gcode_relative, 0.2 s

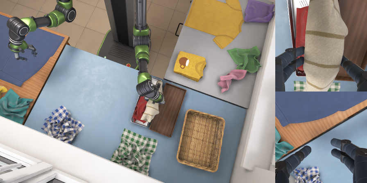R 580 -330 233, 9 0 -100, -88 47 -8, 39, tips 0 -29 146, 12 27 147, -12 27 147. L 550 497 142, 0 0 -100, 1 100 0, 61, tips 0 40 146, 12 -37 147, -12 -38 147. Base. Camera 786 463 1268, -22 -7 -97, -35 94 1

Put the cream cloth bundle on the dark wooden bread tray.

T1 G91 G1 X0.0 Y0.0 Z0.0 A0.0 B0.0 C0.0 S39.1
T2 G91 G1 X-0.2 Y13.3 Z-2.1 A-0.3 B0.2 C1.3 S45.9
